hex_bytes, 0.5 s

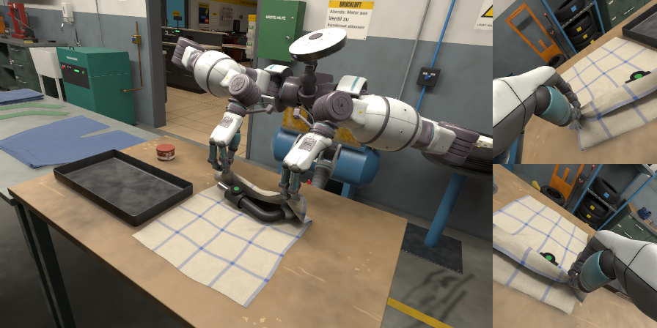R -40 414 825, 0 100 2, -58 1 -81, 0, tips 20 45 154, 29 62 155, 6 61 154. L 156 407 681, -1 100 1, 58 0 81, 0, tips 23 -53 152, 30 -73 154, 6 -60 154. Base. Camera 515, 3 43 90, 100 -7 0

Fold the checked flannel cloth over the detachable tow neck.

8049E3A67800800800FFF8008008008008008008008008007FC663A92800800800FFF800800800800800800800800800800800800
